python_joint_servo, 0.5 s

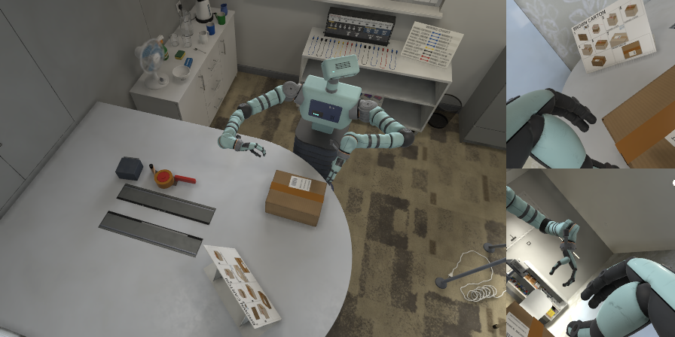R joints 65 58 -42 58 -54 102 71, 522 -221 1346, -3 74 -67, -3 67 74, 26, tips 13 20 105, 18 58 105, 4 59 105. L joints 94 68 -71 113 96 -83 104, 500 145 1326, 9 -21 -97, -99 -9 -7, 52, tips 13 -7 105, 18 -71 105, 4 -71 105. Torso joints 435. Base. Camera 1522 172 2758, -52 -23 -82, -38 92 -2
right.servo_j([1.139, 1.006, -0.737, 1.014, -0.937, 1.774, 1.239])
right.gripper.move(0.026)
right.move_thumb(0.013, 0.020, 0.105)
right.move_index(0.018, 0.058, 0.105)
right.move_middle(0.004, 0.059, 0.105)
left.servo_j([1.642, 1.195, -1.248, 1.969, 1.674, -1.443, 1.807])
left.gripper.move(0.052)
left.move_thumb(0.013, -0.007, 0.105)
left.move_index(0.018, -0.071, 0.105)
left.move_middle(0.004, -0.071, 0.105)
torso.move(0.435)
base.move(0.000, 0.000, 0.000)

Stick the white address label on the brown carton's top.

finish()
